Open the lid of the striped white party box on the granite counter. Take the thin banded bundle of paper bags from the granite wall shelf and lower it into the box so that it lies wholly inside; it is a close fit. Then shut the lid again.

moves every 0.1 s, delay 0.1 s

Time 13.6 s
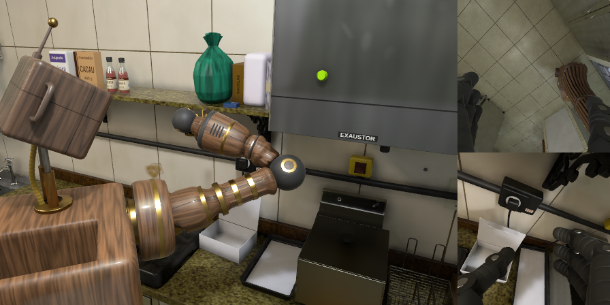C520 R496592535552554566585456470047t500467645i523532646m500532646r477532646e539590464 L227586460500600500594500533126t500576645i523426647m500426647r477426647e279551395

R512441483520495497500
R513439485522495495500
R513439489524496493500
R512440491525498491500
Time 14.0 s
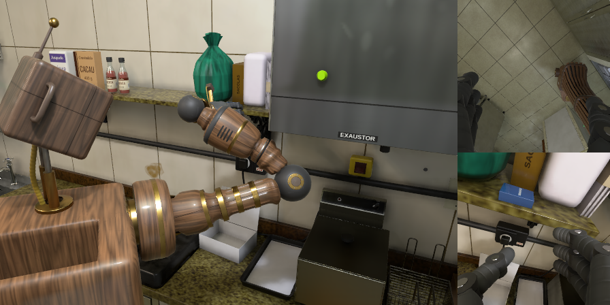C520 R502565528548529583585462464047t500467645i523532646m500532646r477532646e541595457 L228586460500600500594500533126t500576645i523426647m500426647r477426647e279551396

R509443493525500490500e497523535
R508445492526502490500e493520542
R507447491526504491500e491516539
R506457492522505493500e485515546
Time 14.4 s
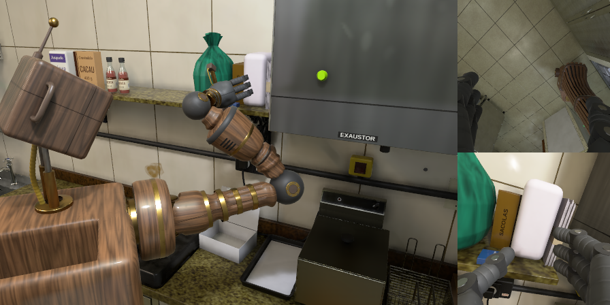C520 R506543525549494587581466452047t500467645i523532646m500532646r477532646e540604470 L227586460500600500594500533126t500576645i523426647m500426647r477426647e279551395

R504472493515505497500e476515558
R503482496511505499500e473512555
R502485498510505500500e475509543
R503487498509506501500e471507542
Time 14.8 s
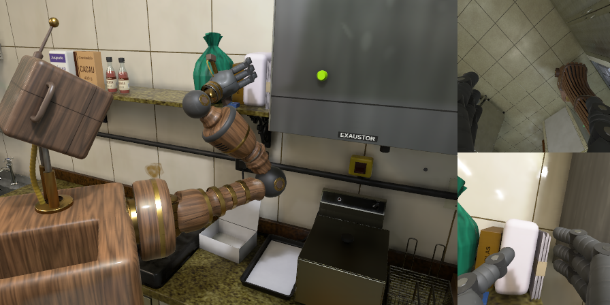C520 R509527521554469578575476439047t500467645i523532646m500532646r477532646e531610492 L227586460500600500594500533126t500576645i523426647m500426647r477426647e279551395

R506489497507507504500
R508492497506508506500
R510496501504511509500
R514500506501513513500
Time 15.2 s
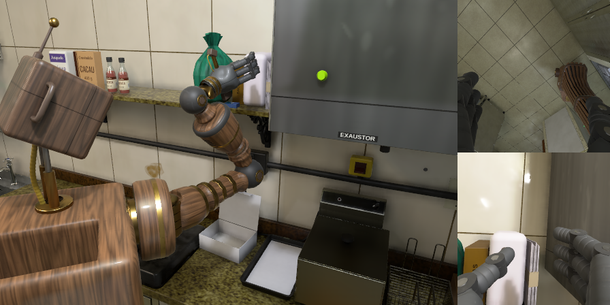C520 R511523520562465570571486431047t500467645i523532646m500532646r477532646e516611511 L227586460500600500594500533126t500576645i523426647m500426647r477426647e279551395

R516505511497514515500
R517508512494514516500
R517510511493513517500
R514509509494511515500
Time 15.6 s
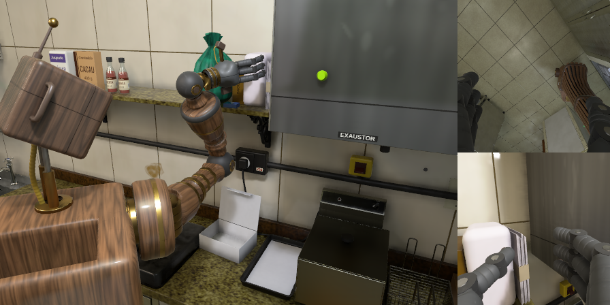C520 R519525524582486555556498417047t500467645i523532646m500532646r477532646e492609527 L227586460500600500594500533126t500576645i523426647m500426647r477426647e279551395

R509506506495508511500
R504503503
hold
hold
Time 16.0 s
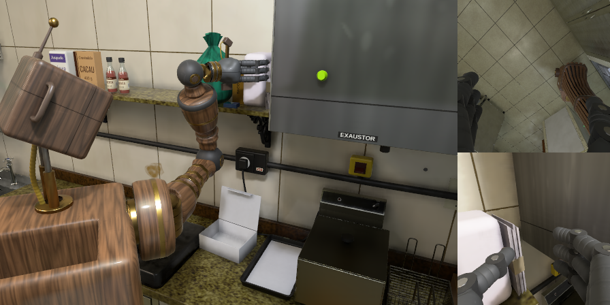C520 R523528526588500548548499412047t500467645i523532646m500532646r477532646e482606530 L227586460500600500594500533126t500576645i523426647m500426647r477426647e279551395

hold
hold
hold
R500500500
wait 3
L500501500
Re496499501 L500503500e500503500
Re492499502 L500505499e501506500
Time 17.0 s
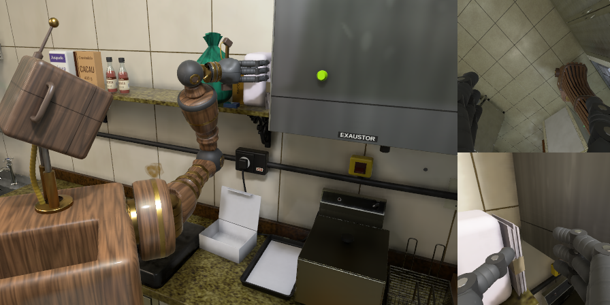C520 R523528526588500548548499412047t500467645i523532646m500532646r477532646e482607530 L227586460500600500594500533126t500576645i523426647m500426647r477426647e279551395

R500499500e490499502 L500507499e500508500
Re489499502 L500509500e500510500
Re488499502 L500512500e500512500
Re487500501 L500514500e500514500
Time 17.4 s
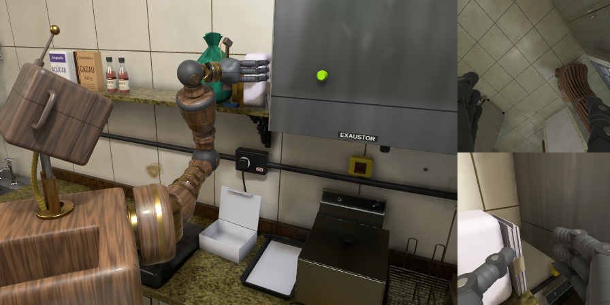C520 R523528526588500548548499412047t500467645i523532646m500532646r477532646e478607531 L227590460500600500594500533126t500576645i523426647m500426647r477426647e279555395

Re486500501 L500516500e500516500
Re485500501 L500517499e500518500
R500499499e484499499 L500518499e500519500
R500498499500500500500e485500498 L500519500e500520500
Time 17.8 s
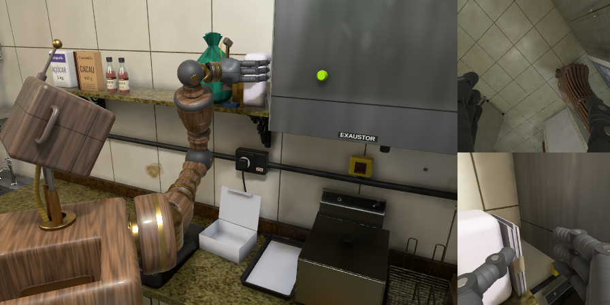C520 R523528526588500548548499412047t500467645i523532646m500532646r477532646e473607531 L227598460500600500594500533126t500576645i523426647m500426647r477426647e279562395

Re486500497 L500520500e500520500
Re487501497 L501521499e500521499
Re488502496 L501521499e500521499
Re489502495 L500521500e500521500
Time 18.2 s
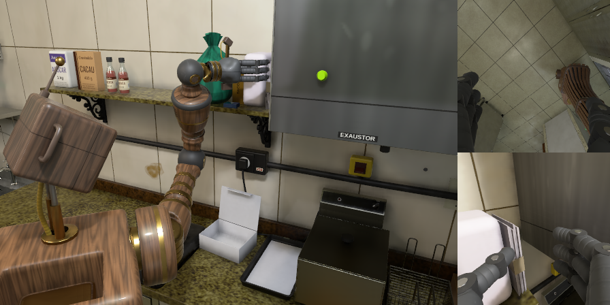C520 R523527526588500548548499412047t500467645i523532646m500532646r477532646e466607530 L227606460500600500594500533126t500576645i523426647m500426647r477426647e279571395

Re490503494 L500520500e500521500
R500500500e491503494 L500520500e500520500
Re492503494 L500518500e500519500
Re493503493 L500517499e500518500
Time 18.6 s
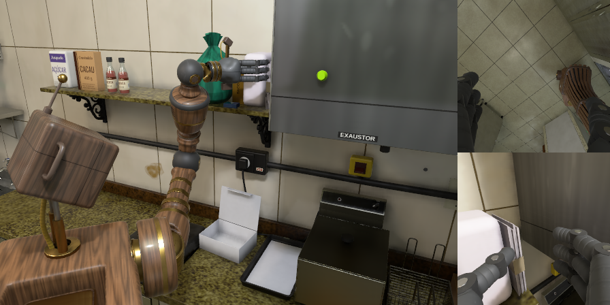C520 R523527526588500548548499412047t500467645i523532646m500532646r477532646e462607527 L227617460500600500594500533126t500576645i523426647m500426647r477426647e279581395

R501500499e494503493 L501516499e501518501
Re495503493 L501515500e501516501
Re496502495 L500512500e500513500
R500500500e497502496 L500510500e500510500
